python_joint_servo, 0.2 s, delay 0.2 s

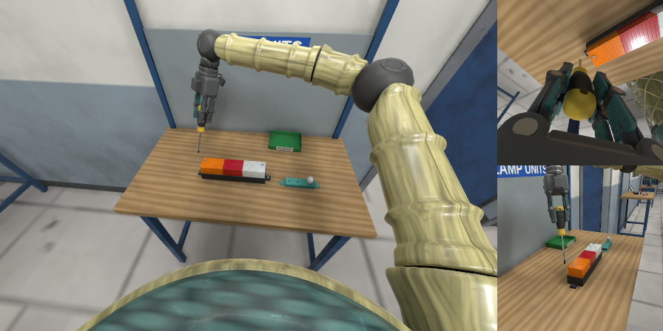R joints 102 7 87 77 -62 -83 -62, 731 246 264, -21 24 -95, -75 -66 0, 32. Torso joints 668. Camera 130 8 656, 68 7 -73, 10 -99 0
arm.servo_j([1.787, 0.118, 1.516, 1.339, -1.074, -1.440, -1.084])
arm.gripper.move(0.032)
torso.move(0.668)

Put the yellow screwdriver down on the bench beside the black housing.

arm.servo_j([1.660, 0.182, 1.519, 1.374, -1.070, -1.168, -0.878])
arm.gripper.move(0.023)
torso.move(0.666)
